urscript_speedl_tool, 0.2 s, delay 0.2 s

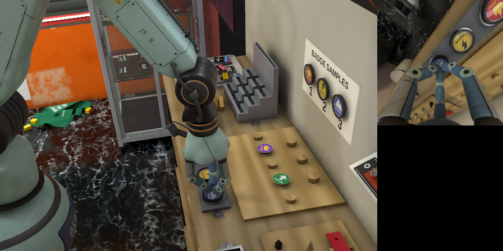R -3 587 669, 5 100 2, 95 -5 32, 4, tips 0 -8 147, 10 6 147, -9 5 147. Base. Camera 629, -5 54 84, 100 9 0

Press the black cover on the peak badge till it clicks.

speedl(in_tool([-0.007, -0.002, 0.030, 0.10, 0.00, 0.00]), a=5)
rq_move(254)
set_thumb([0.000, 0.007, -0.002])
set_index([-0.005, -0.004, 0.001])
set_middle([0.008, -0.005, -0.005])
set_base([0.000, 0.000, 0.00])
